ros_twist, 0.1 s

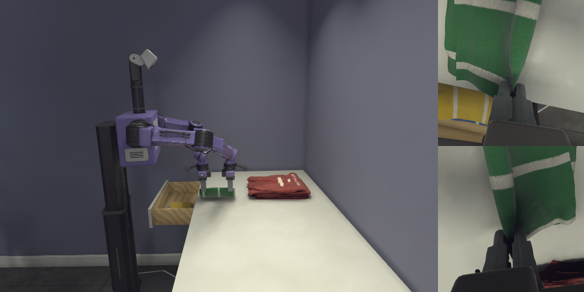R 519 -8 872, 1 8 -100, 14 99 8, 9. L 368 16 873, 1 8 -100, -15 -99 -8, 5. Base. Camera 282 -1547 1456, 11 97 -21, 99 -12 -3

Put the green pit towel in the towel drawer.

right_twist: {linear: {x: 0.003, y: 0.016, z: 0.033}, angular: {x: -0.05, y: -0.01, z: 0.00}}
right_gripper: {position: 0.006}
left_twist: {linear: {x: 0.005, y: 0.019, z: 0.030}, angular: {x: -0.04, y: 0.02, z: 0.00}}
left_gripper: {position: 0.006}
cmd_vel: {linear: {x: 0.000, y: 0.000}, angular: {z: 0.00}}
